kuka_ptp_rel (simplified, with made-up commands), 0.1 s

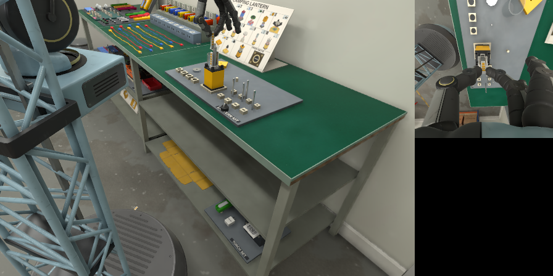R joints 12 23 -6 114 -2 43 22, 613 -187 1036, -1 -6 -100, 78 -62 3, 5, tips 0 -16 175, 30 96 176, 0 13 178, -30 95 176. Torso joints 536. Camera -335 -523 1288, 75 27 -60, 36 -93 2

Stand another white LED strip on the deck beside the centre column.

PTP_REL {A1 -0.02, A2 0.87, A3 -0.01, A4 0.26, A5 0.08, A6 -1.12, A7 0.01}
GRIP(0.0)
